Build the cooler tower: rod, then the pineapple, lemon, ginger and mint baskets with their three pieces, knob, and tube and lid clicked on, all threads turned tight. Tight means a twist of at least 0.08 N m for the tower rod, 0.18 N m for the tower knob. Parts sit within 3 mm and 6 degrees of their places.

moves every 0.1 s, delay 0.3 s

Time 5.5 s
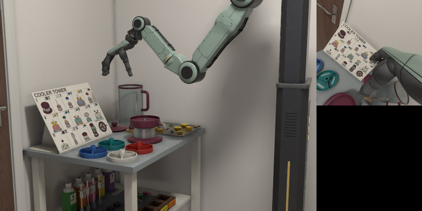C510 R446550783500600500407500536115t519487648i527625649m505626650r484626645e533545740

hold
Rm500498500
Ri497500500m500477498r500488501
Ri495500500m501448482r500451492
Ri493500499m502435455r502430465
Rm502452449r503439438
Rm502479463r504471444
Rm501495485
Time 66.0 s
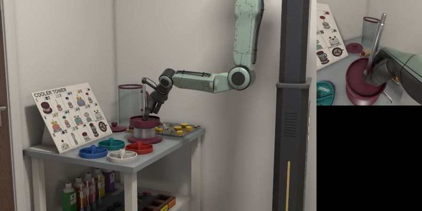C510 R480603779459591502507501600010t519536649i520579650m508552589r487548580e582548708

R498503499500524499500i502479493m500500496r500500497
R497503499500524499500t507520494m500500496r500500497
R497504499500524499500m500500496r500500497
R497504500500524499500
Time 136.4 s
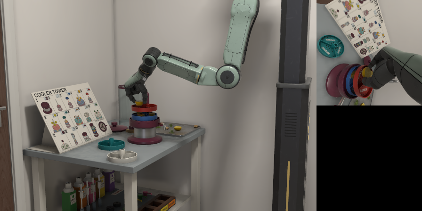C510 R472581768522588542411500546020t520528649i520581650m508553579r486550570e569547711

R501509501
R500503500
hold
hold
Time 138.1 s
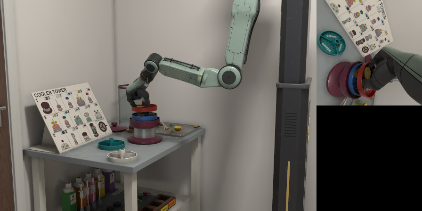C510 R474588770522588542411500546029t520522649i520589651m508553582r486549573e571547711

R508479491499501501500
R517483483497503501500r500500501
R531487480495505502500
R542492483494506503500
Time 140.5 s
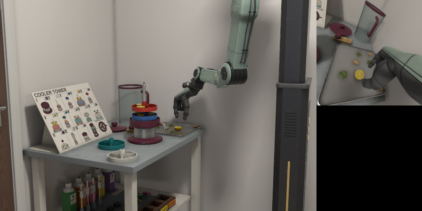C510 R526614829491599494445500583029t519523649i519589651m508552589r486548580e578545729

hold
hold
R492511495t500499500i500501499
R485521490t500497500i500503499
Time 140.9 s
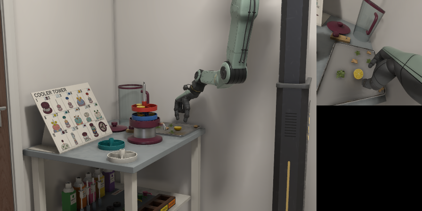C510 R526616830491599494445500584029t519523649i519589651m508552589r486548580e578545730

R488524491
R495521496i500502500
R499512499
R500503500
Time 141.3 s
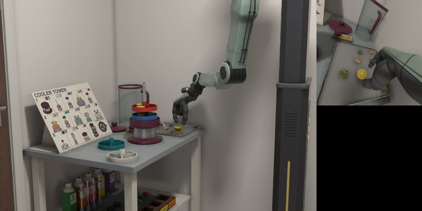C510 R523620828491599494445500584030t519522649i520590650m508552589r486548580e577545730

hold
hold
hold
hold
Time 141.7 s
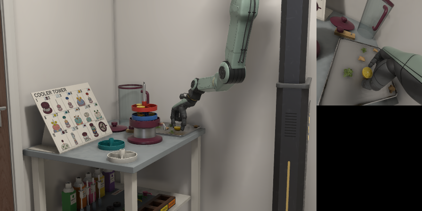C510 R522626827491599494445500584033t519520649i520592650m508552589r486548580e576545731

Rt500504500i500497500
Rt500506500i500496500
R500500500i500496500
Rt500504500i500496500
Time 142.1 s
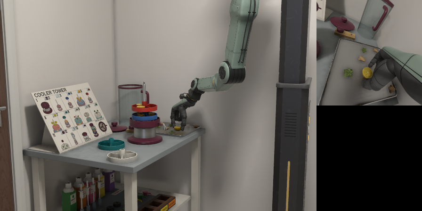C510 R522626827491599494445500584033t519520649i520592650m508552589r486548580e576545731

Rt500504500i500496500
Ri500496500
Rt500504500i500496500
Rt500504500i500496500
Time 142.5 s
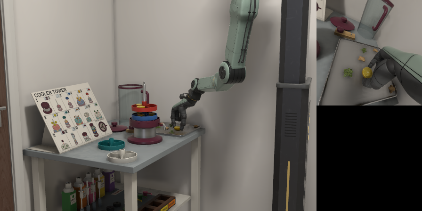C510 R522626827491599494445500584025t519526649i520588650m508552589r486548580e576545731

Rt500502500i500498500
Rt500505499i500495499m500500497r500501497
R500495500m500500496r500500496
R500487500t501507499i501493499
R497480496500502500500m500500496r500500497
R493476490500504500500m500500496r500500497
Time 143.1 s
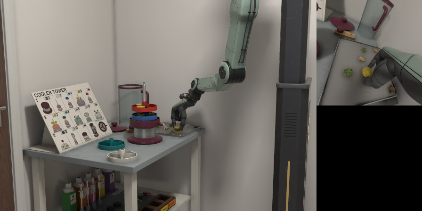C510 R522626827491599494445500584021t519529649i520585650m508552589r486548579e576545731

R488472482500506500500t500506499m500500496r500500497
R482467473500508499500m500500496r500501497
R479464468500510499500
R477463467500512500500
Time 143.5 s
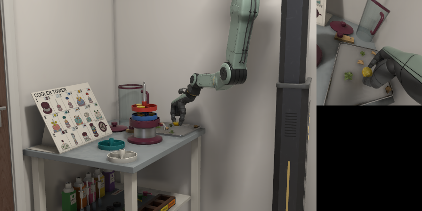C510 R520618825491599495448500585019t520530649i520584650m508553583r486549574e577546726

R477464467499513500500m500501499r500501498
R477464467499513500500
R478464467499513500500
R478465467499512500500
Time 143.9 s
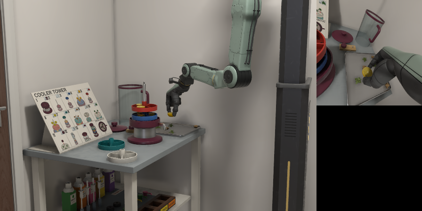C510 R512602812491600497462499592019t519530649i520584650m508553579r486549572e579548715

R476468465499512500500
R474472462499511500500
R475484465499508500500
R479501472499506500500
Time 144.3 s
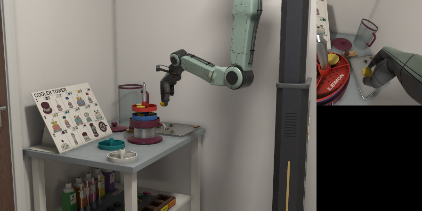C510 R502586797490599499481499598020t519530649i520584650m508554579r486550570e580548711

R486508482
R493506492499501500500
hold
hold
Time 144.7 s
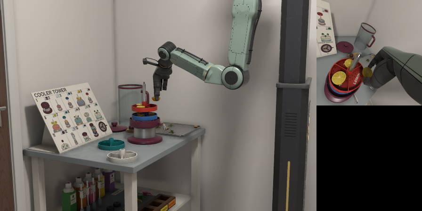C510 R492580782489599500495499600020t519530649i520584650m508554579r486550570e576548711

hold
R500500500
hold
R498503500
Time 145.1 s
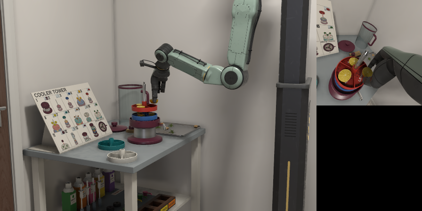C510 R491581780489599500496500600020t519530649i520584650m508554579r486550570e576548711

R494509499
R493513498
R495514499
R497511499
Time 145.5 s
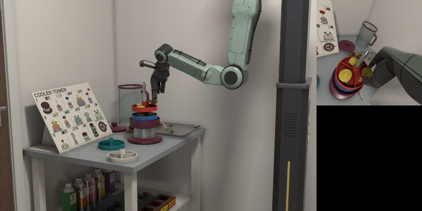C510 R490582780489599500496500600020t519530649i520584650m508554579r486550570e575548711

R499506500
hold
hold
hold
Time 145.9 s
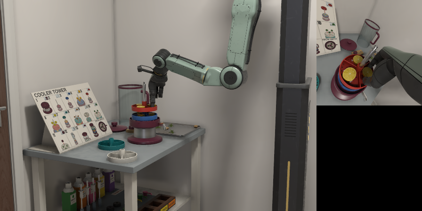C510 R488588779490599500496500600020t519530649i520584650m508554579r486550570e575548711

hold
Rt501504499i500496499
Rt500501500i500499500
Rt500499500i500501500
hold
Rt500499500i500501500
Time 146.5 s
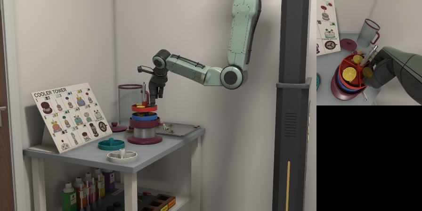C510 R488588780489599500496500600020t519530649i520584650m508554579r486550570e575548711

Rt500499500i500501500
Rt500497500i500503500
Rt500494500i500504500m500499503r500499503
Rt500495500m500499506r500499506
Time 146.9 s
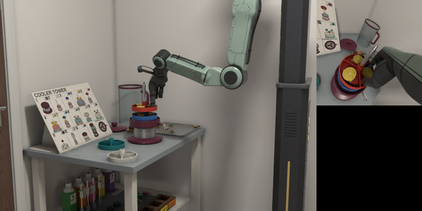C510 R488588780489599500496500600022t519528649i520586650m508554579r486550570e575548711

Rt500497500i500501500m500499508r500499507
R500499500m500500507r500499506
R500490499m500500505
R500479501r500500502
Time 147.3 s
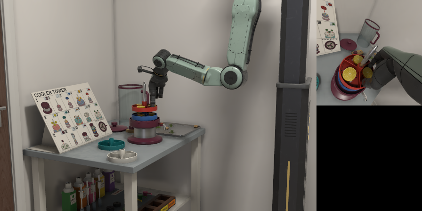C510 R488588780489599500496500600028t519524649i520589650m508552583r486549574e575548711

R499472507r500500501
R499470514r500500501
R499473518
R498479518
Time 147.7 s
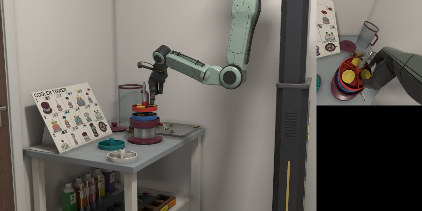C510 R488581780489599500496500600029t519523649i520589650m508552589r486549579e574548712

R499488512
R500496504
hold
hold
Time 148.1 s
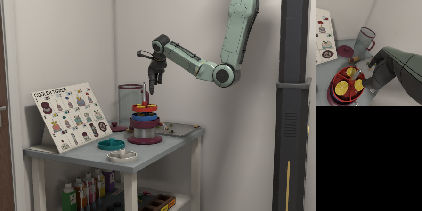C510 R487571787489599499496500600029t519523649i520589650m508552589r487548579e568546716

hold
hold
Rt500499500i499502500
Rt500492501i499510501
Rt500479501i499522501
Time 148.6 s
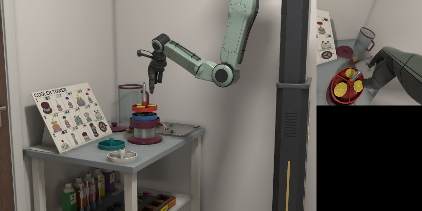C510 R487570788489599500496500600029t519523649i520589650m508552589r487548579e567546717

Rt500470500i500530499
Rt500472498i501522498
Ri501514497
hold
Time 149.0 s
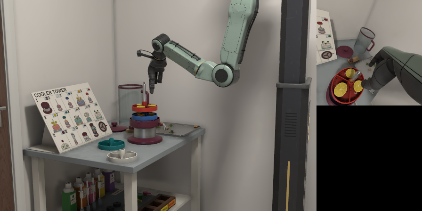C510 R487570788489599500496500600042t519515650i519600651m508552589r487548579e567546717

hold
hold
hold
R502502487t500508501i500497501
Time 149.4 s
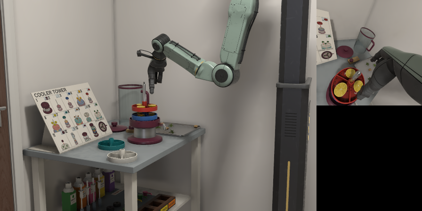C510 R487570788489599500496500600081t519488648i520624649m508552589r487548579e567546717

R505504471500499501500t500512501i500493501
R507505459t500513501i500490502
R506506452500499502500t500512500i500490500
R500508449499499502500t500511500i500490500
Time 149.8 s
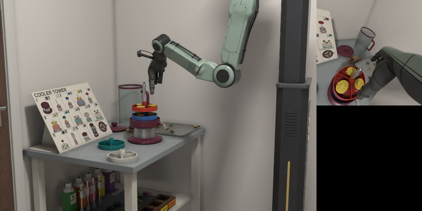C510 R488571784489599500496500600077t519491648i520624649m508552589r487548579e568546716

R493510451499499502500t500510499i500490500
R481512457499499503500t501510493i500490499
R469514464499499503500t502511485i500489493
R461518475499498503500t502510482i501489488
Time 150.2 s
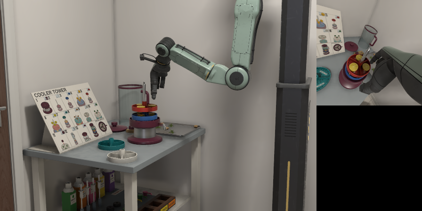C510 R489574762486599500495499600055t519507649i520610650m508552589r487548579e579548708

R457524484499498503500t501506488i502490484
R458529493499499503500t501506493i502491487
R461533499499499503500t501507498i502491493
R464536503499499503500t501507498i500497501m500500499r500500499
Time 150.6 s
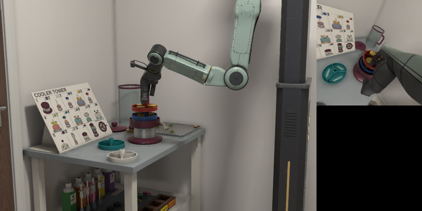C510 R475581748482598500493499600033t522521632i520594641m508552589r487548579e576548708

R466538505499499503500t499498500i500498500m500500501r500500501
R470540506500499503500t499499500i500498499
R473540507500499503500t500501500i500501497m500500501r500500501
R478535507500499503500i500499499
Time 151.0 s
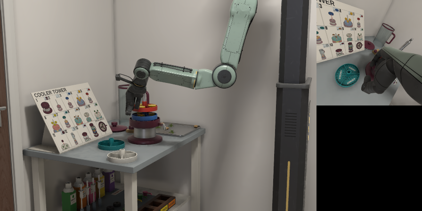C510 R458597747479598498491500600022t523528629i522586633m508552589r487548579e564546709

R484528506t501506498i501492497m500500498r500500498
R492517504t501500500i500499500m500500499r500500499
R498506502t500499500m499500500
R500501501500500501500i499504501m500500501r500500501
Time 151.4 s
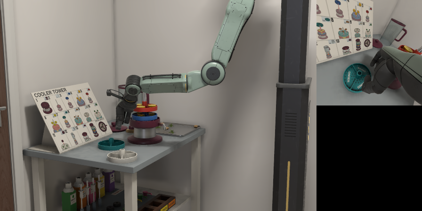C510 R447613750476597498490500599021t522528629i522585630m508552590r487548580e553543710

hold
hold
R492512499
R485524498
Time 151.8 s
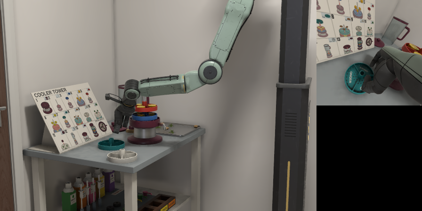C510 R445616750475597498490500599021t522528628i523584630m508552589r487548580e550542711

R487527499
R493524500
R498513500
R501503500
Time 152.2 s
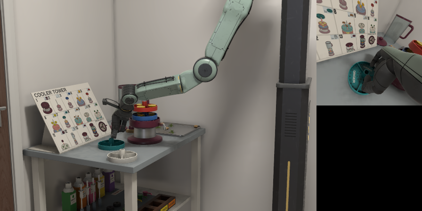C510 R441623750475597498490500599021t522528628i523584630m508552590r487548580e544540711

hold
hold
Rt500501500i500499500
Rt500504500i501495500
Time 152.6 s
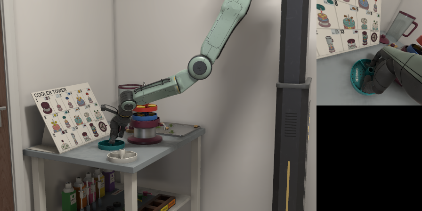C510 R440628750475597498490500599021t522528628i523584630m508552590r487548580e539537712

hold
Rt500504500i501496500
Ri500496500
Rt500502500i500496500
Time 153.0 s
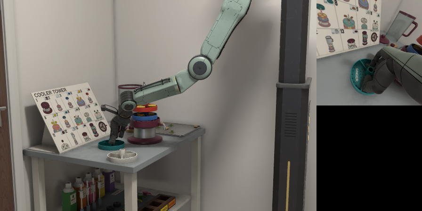C510 R440628750475597498490500599017t522530628i523581630m508552590r487548580e539537712

Rt500502500i500496500
Rt500503500i501496500
Rt500503500i501496500
Rt500501500i500501500
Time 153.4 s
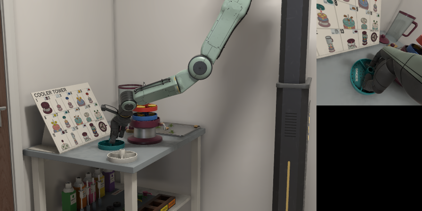C510 R440628750475597498490500599011t522534628i523577630m508552590r487548580e539537712

Ri500499499m500500499r500500499
Rt500503498i500497498m500500496r500500496
R500498500
R500489500t500504499i500495499m500500496r500500496
R500478500500499500500m500500496r500500497
